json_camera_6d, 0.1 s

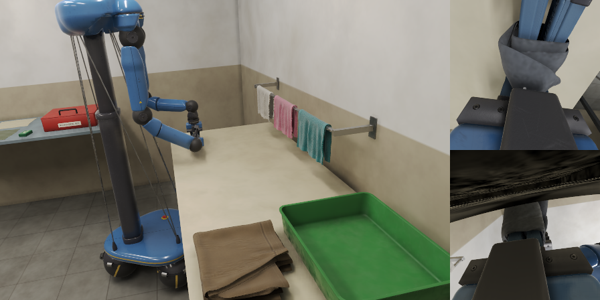R -178 -57 1983, -9 -14 99, -99 11 -7, 11. L -179 -50 2028, 7 93 36, -99 11 -8, 26. Base. Camera 702, -7 -93 -36
{"right": {"position": [-0.178, -0.057, 1.983], "rotation": [0.096, 0.985, 0.144, -0.992, 0.107, -0.073], "gripper": 0.011}, "left": {"position": [-0.179, -0.050, 2.028], "rotation": [0.109, 0.352, -0.930, -0.991, 0.108, -0.075], "gripper": 0.026}, "base": [0.000, 0.000, 0.000]}

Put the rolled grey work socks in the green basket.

{"right": {"position": [-0.178, -0.057, 1.984], "rotation": [0.096, 0.985, 0.144, -0.992, 0.107, -0.068], "gripper": 0.013}, "left": {"position": [-0.179, -0.049, 2.027], "rotation": [0.107, 0.352, -0.930, -0.992, 0.108, -0.073], "gripper": 0.022}, "base": [0.000, 0.000, 0.000]}
